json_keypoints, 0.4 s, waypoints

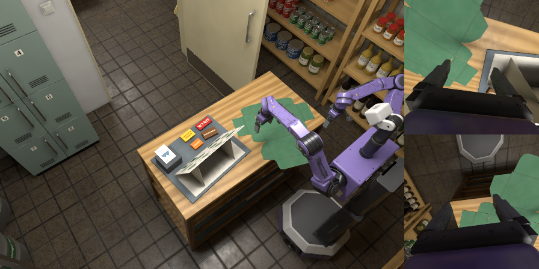R 324 -153 1032, 0 0 -100, 0 100 0, 94. L 544 206 1069, 0 0 -100, 0 100 0, 94. Base. Camera -34 1091 2583, 42 -32 -85, -63 -78 -2
{"right": {"points": [324.4, -153.5, 1152.3, 324.2, -210.2, 1032.1, 324.4, -96.2, 1032.4]}, "left": {"points": [544.1, 205.8, 1189.2, 544.2, 262.8, 1069.2, 544.1, 148.8, 1069.2]}, "base": [0.0, 0.0, 0.000]}

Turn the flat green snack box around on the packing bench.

{"right": {"points": [341.8, -141.1, 1128.2, 340.9, -177.8, 1008.1, 342.4, -103.8, 1008.3]}, "left": {"points": [542.2, 210.4, 1156.1, 539.7, 247.3, 1036.1, 544.9, 173.5, 1036.1]}}
